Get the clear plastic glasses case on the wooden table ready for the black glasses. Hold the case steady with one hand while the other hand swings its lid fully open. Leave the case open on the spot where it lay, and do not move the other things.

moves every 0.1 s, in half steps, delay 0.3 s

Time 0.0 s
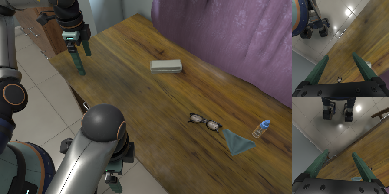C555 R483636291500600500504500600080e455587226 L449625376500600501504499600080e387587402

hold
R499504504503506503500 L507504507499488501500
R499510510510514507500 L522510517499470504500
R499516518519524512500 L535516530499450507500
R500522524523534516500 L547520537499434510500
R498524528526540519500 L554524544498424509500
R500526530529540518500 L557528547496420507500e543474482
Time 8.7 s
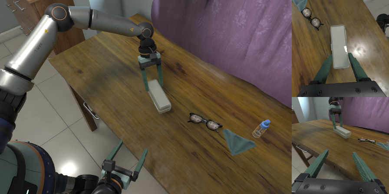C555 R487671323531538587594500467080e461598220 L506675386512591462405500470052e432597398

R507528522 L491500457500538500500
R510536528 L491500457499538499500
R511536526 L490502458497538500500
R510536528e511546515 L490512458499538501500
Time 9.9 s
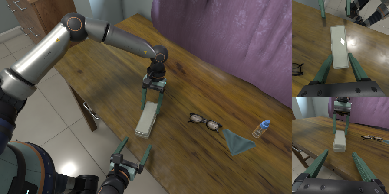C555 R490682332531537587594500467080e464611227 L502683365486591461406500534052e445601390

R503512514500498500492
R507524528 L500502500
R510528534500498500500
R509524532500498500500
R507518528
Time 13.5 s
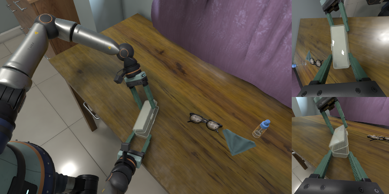C555 R493689344528537588595500469052e464625234 L499679366539573444425561527052e405623412

L493496505487498469500
L495496506488498475500
L496498504491498481500
hold
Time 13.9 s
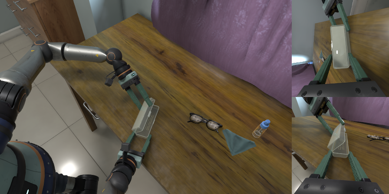C555 R493689344528537588595500469052e464625234 L498678367555556438443579522052e392648408

L500498500497498497500
hold
hold
R500500500500502500513 L500498503
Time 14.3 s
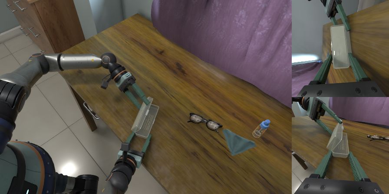C555 R493689344528537588595500469052e464625234 L497678367561546436453587518052e389654405

hold
hold
R501500499
hold
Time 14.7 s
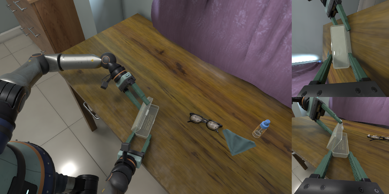C555 R493689344529538588595501469056e464625234 L497678367561546436454587518052e389654405

hold
R500498497
R495498482
R487500464
R484500455
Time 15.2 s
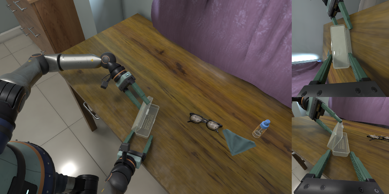C555 R493689344529537588595500468065e464624234 L497678367562546436453587517052e388654405

R485498460
R492498473
R495500490500498500500
hold
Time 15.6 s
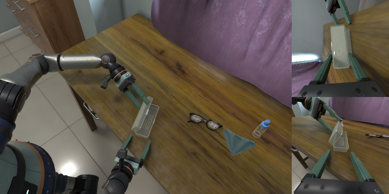C555 R491689336529537588595500468065e465621227 L497678367562546436453587517052e388654405

hold
R513486504495500506460
R526472507491500510460
R530466509488500513460
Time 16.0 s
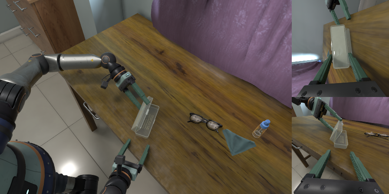C555 R490689334529537588595500469065e465622226 L497678367562546436453587517052e388654405

R527472511488500513500
R525480520492500509500
R523490529493500505500
R520500537
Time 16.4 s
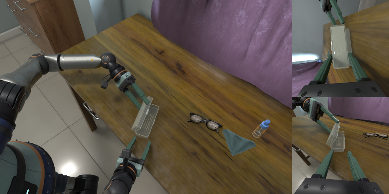C555 R495684336526546585595505469038e465615228 L497678367562546436453587517052e388654405

R517508540499500501500
R513516533
R510520525
R505522515
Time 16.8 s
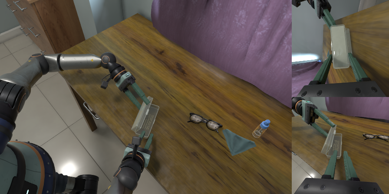C555 R499682342524550583595507469020e464618234 L497678367562546436453587517052e388654405

R503522511
R500514506
hold
R501502499
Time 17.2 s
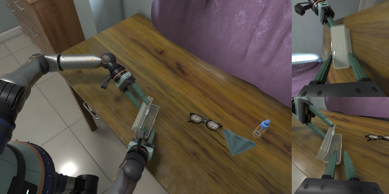C555 R501686347524550583595507469020e464624238 L497678367562546436453587517052e388654405

hold
hold
R500500500500500500480 L500500500500500500513
hold
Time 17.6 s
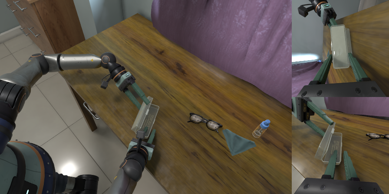C555 R501688348524550583595507469020e464625238 L497678367562546436453587517052e388654405

hold
hold
hold
hold
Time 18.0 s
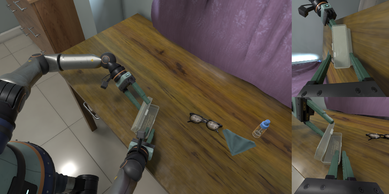C555 R501688348524550583595507469003e464625238 L497678367562546436453587517065e388654405

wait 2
L499498501
L489492512
L480484522
L480480522502500504500
L484482518505500510500
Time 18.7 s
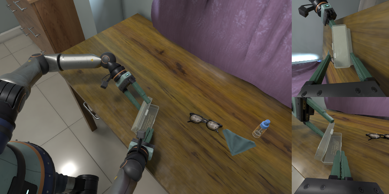C555 R501688348524550583595507469002e464625238 L496677368562546436453587517065e388654405

L492484509508500518500
L501484499511498526500
L507484493513498531500
L507484493514498532500
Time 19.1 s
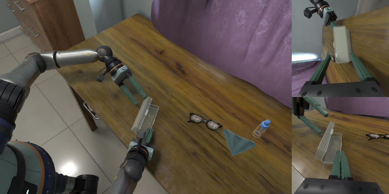C555 R501688348524550583595507469002e464625238 L492673372558552437447583519065e386651406

L507484493514498535500
L505484491514498535500
L507486490514498532500
L508490491514498532500
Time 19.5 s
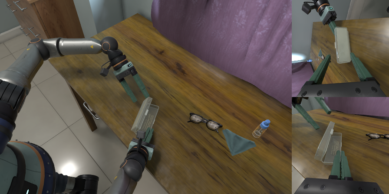C555 R501688348524550583595507469002e464625238 L494670371544571445428565526065e397635411

L509496490513500533500
L512502487513500533500
L513504485514498532500
L512504487514498529500
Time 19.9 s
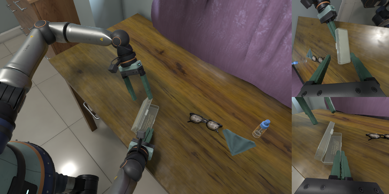C555 R501688348524550583595507469002e464625238 L495668369525585453415542530065e410615411

L508502491508498518500
L503502497503500506500
hold
L500500500500500500500
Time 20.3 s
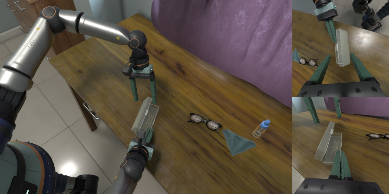C555 R501688348524550583595507469002e464625238 L498668366508592461408521532065e424602404

hold
hold
L500516503500500500484
L500534503
L500542503
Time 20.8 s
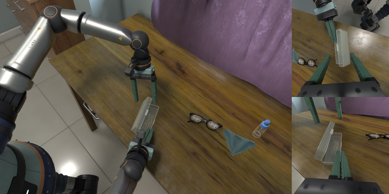C555 R501688348524550583595507469002e464625238 L498668366507592461408521532065e424602404

L497536503
L487520505e488518510
L476504508
L468494511
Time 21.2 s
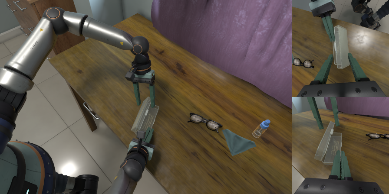C555 R501688348524550583595507469002e464625238 L498676367507592461408521532049e425604404

L464492513
L461496516
L458500516
L460508515
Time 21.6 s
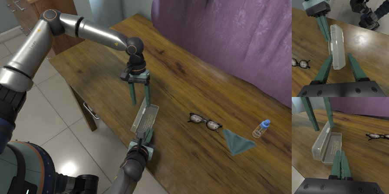C555 R501688348524550583595507469002e464625238 L491676369508592461408521532049e418608408

L464516513
L468522511
L472524510
L478524507
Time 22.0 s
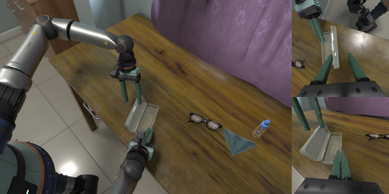C555 R501688348524550583595507469002e464625238 L483677372508592461408521532049e409617411

L482524505
L489520503
L493516505
L494512503
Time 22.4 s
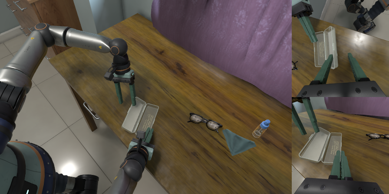C555 R501688348524550583595507469002e464626238 L478682374508592461408521532049e404625412

L497506500502500504500
L501504499505502515500
L506502497508502527500
L510500498513500531500
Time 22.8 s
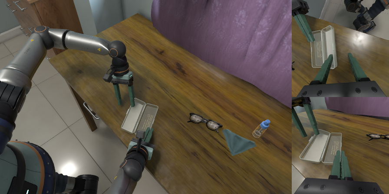C555 R501688348523550583595507469002e463625238 L477684374507592461407521532050e403626412

L511498497513500531500
L513496495511500529500
L513496495510500531500
L513496495510500531500
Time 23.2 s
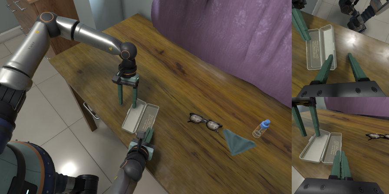C555 R501688348524550583595507469002e464625238 L479685374487594468406498533049e420607407

L513496495510500528500
L507496495506500517500
L501500499503500506500
hold
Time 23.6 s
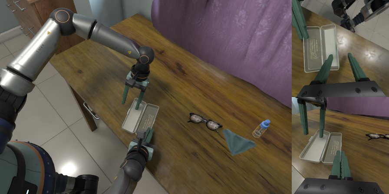C555 R501688348524550583595507469002e464625238 L482684372466591475409475532049e437601397

L501500501
hold
hold
R500500500500500500518 L500500500500500500460
L500500500500500500460
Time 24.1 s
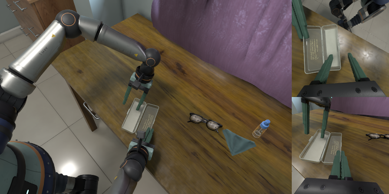C555 R501688348524550583595507469002e464625238 L482683372464590476409472532049e439601395

L500500500500500500460
L500500500500500500466
hold
hold
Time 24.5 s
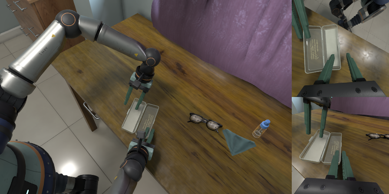C555 R501688348524550583595507469019e464625238 L482683372464590476409472532030e439601395

hold
hold
hold
hold
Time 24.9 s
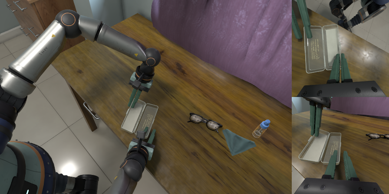C555 R501688348524550583595507469020e464625238 L482683372464590476409472532002e439601395

R497486489500500500520
R493472478 L500498500500498500500
R491464468 L501480501500488500500
R488462465 L506464505500476500500
R485458454 L515458516500472500500
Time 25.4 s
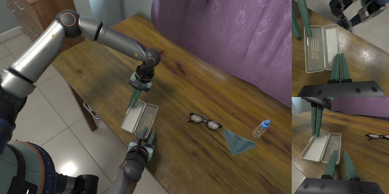C555 R501685346524550583595507469030e464621236 L482683372464590476409472531002e438601395

R482454443 L522464526500472500500
R482446437 L516478518500480500500
R480450441
R488468462
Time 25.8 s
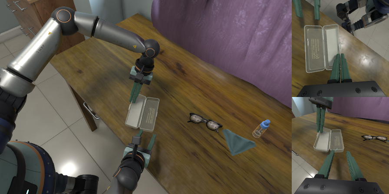C555 R498676335524550583595507468040e464609227 L485675375469590470405472513002e435599397

R495490487
hold
L500500500
L501500501500498500500
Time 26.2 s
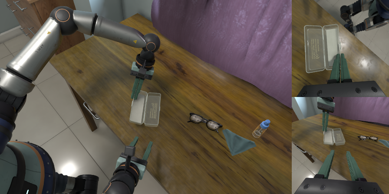C555 R495669327524550583595507468040e462601219 L485675376470590469404472510002e435599397

L509500511500484500500
L518500519500470500500
L522500523500464500500
L522500523500462500500
L522500523500462500500
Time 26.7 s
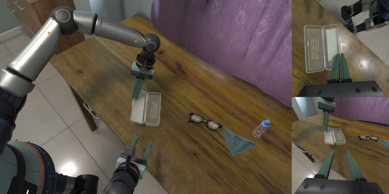C555 R495669327524550583595507469040e462602219 L487674378473590467404472503002e435599397

L524500524499464499500
L522500526500462500500
L522500526500462500500
L522498523500464500500
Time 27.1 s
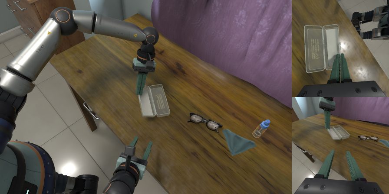C555 R495669327524550583595507469040e462602219 L491674383483590461407472476002e433601399

L524500524500464500500
L524500524500462500500
L522500526501462499500
L522500526501462499500
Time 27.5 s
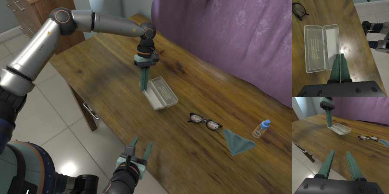C555 R495669327524550583595507469040e462602219 L496674388494590457417472451002e432602400

L522500526500462500500
L522500526499462499500
L521500527500464500500
L521500527500464500500
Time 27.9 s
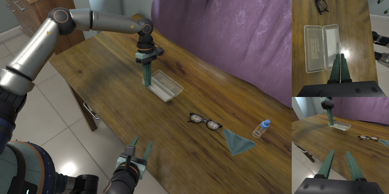C555 R495669327524550583595507469040e462602219 L501675394507590458434472430002e430602401

L524500527500464500500
L524500527500462500500
L522500526500462500500e493504505
L521502527501464499500
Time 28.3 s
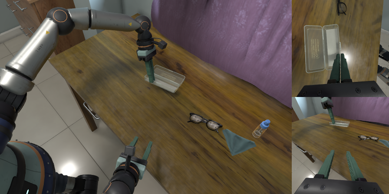C555 R495669327524550583595507469040e462602219 L506675399518590461456472415002e429602402

L523506529501464499500
L521514527500464500500
L518524525500466500500
L514532521500476500500
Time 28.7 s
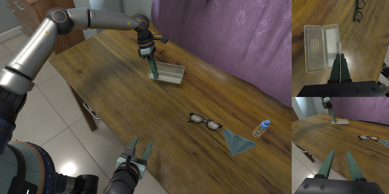C555 R495669327524550583595507469040e462602219 L511675405529590468481472406002e428603402

L509532511500486500500
L504528504
L501520501501498499500
L499512501
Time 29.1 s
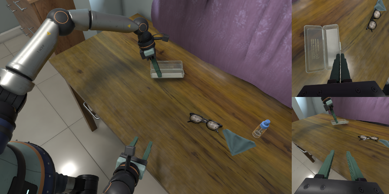C555 R495669327524550583595507469040e462602219 L514680410534590474501472404002e430605402

hold
hold
hold
L499502501499500501518
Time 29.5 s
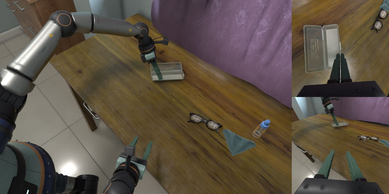C555 R495669327524550583595507469040e462602219 L514684410536590476503473404002e430605402

L500500500
hold
hold
hold
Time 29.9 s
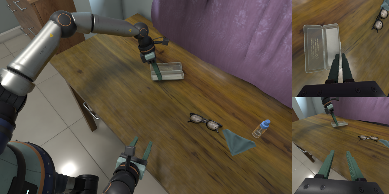C555 R495669327524550583595507469040e462602219 L514684411535590475504472404017e431605402

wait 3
L494486503500500500512
L489470509
L485458511
L482454514
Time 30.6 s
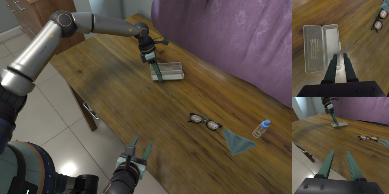C555 R495669327524550583595507469040e462602219 L514683410535590475503472404020e430605402

L478442515
L473434518
L471430520
L473434521
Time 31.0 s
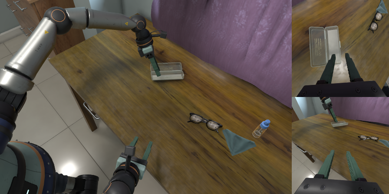C555 R495669327524550583595507469040e462602219 L511674413535590475504472404032e424601403

L484458512
L493484505
hold
hold
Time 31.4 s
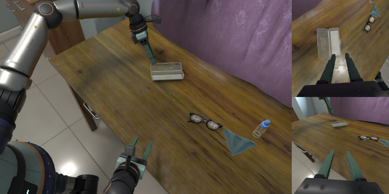C555 R495669327524550583595507469040e462602219 L505660417536590475504472404032e418598404

hold
hold
hold
hold
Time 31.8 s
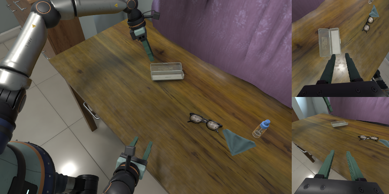C555 R495669327524550583595507469040e462602219 L505659417535590475504472404032e418597404

hold
hold
hold
hold
